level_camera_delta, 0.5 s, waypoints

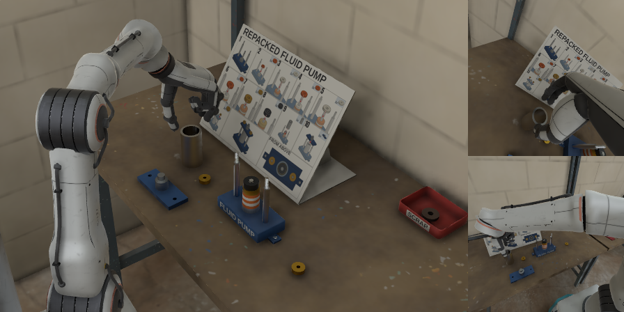R -109 971 1440, 0 100 1, 82 0 57, 66, tips 21 22 176, 34 110 178, 9 110 178, -14 57 94, -30 55 84. Base. Camera 1104, 0 60 80, 100 0 0

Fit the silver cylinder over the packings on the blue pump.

R502537497500500500500t500500500i500500500m500500500r499500500l500500500 B500500500
